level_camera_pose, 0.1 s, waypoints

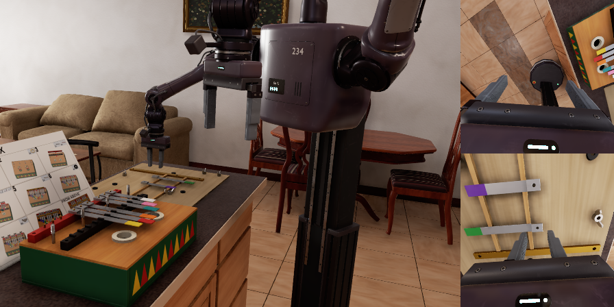R -286 473 1689, 0 100 0, -95 0 31, 38. L 5 137 765, 0 100 0, -63 0 78, 110. Base. Camera 548, 1 24 97, 100 -5 0
R428618672500600500405500531038 L501534441500600500437500578110 B500500500

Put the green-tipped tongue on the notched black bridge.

R428620672500600500405500531038
